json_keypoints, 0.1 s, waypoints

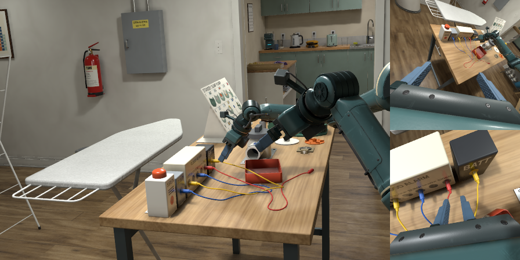R 586 -528 936, 50 -21 -84, -36 -93 2, 26. L 434 118 1173, 40 -74 -54, -76 -60 26, 110. Base. Camera 521 1094 1415, 10 -97 -22, -99 -8 -7
{"right": {"points": [525.9, -502.9, 1036.7, 594.8, -506.5, 935.8, 578.1, -549.7, 936.5]}, "left": {"points": [386.3, 206.2, 1238.5, 385.3, 78.6, 1190.2, 483.6, 156.7, 1156.7]}, "base": [0.0, 0.0, 0.000]}

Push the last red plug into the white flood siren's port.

{"right": {"points": [494.4, -492.0, 1036.4, 561.1, -510.3, 935.6, 535.0, -548.6, 936.0]}, "left": {"points": [386.4, 206.2, 1238.5, 385.4, 78.6, 1190.1, 483.7, 156.8, 1156.6]}, "base": [-0.3, -0.3, 0.000]}
